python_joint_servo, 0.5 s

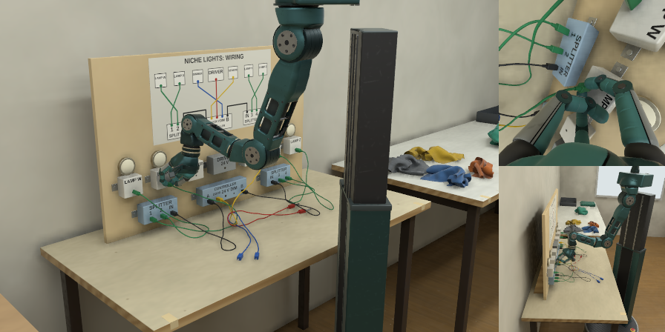R joints 34 14 95 10 -106 14, 486 -252 170, 56 -38 -74, 45 -61 65, 21, tips 0 29 105, 12 7 148, -11 7 148. Torso joints 839. Base. Camera 152 1479 735, 4 -96 -28, -100 -3 -1
arm.servo_j([0.592, 0.250, 1.659, 0.169, -1.853, 0.247])
arm.gripper.move(0.021)
arm.move_thumb(0.000, 0.029, 0.105)
arm.move_index(0.012, 0.007, 0.148)
arm.move_middle(-0.011, 0.007, 0.148)
torso.move(0.839)
base.move(0.000, 0.000, 0.000)

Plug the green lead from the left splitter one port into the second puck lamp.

arm.servo_j([0.588, 0.224, 1.705, 0.168, -1.851, 0.252])
arm.gripper.move(0.006)
arm.move_thumb(0.000, 0.029, 0.106)
arm.move_index(-0.006, -0.003, 0.136)
arm.move_middle(0.006, -0.004, 0.137)
base.move(0.000, 0.000, -0.001)
